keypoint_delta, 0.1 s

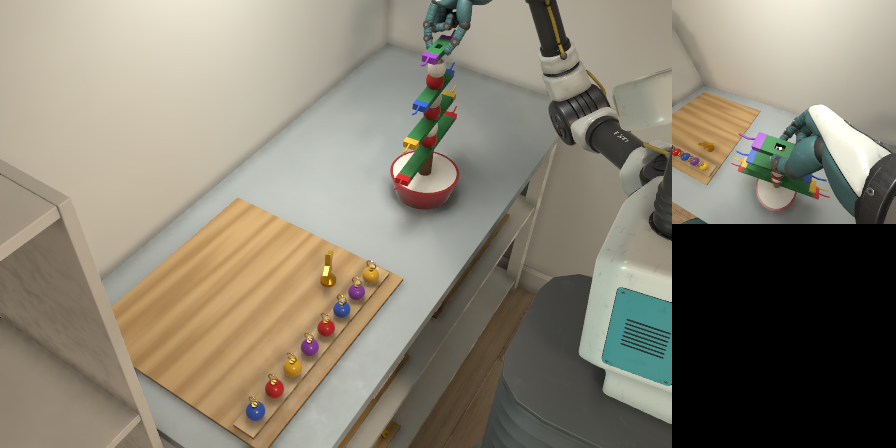R 197 695 1199, -27 85 -45, -86 -1 51, 13, tips 16 27 124, 15 64 125, 6 45 63, -11 43 56, -22 42 50. Base. Camera 1074, 0 70 71, 100 0 0

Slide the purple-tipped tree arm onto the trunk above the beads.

R500505500488500507511500494t501517495i503484495m500499500r501500500l500500500 B500500500
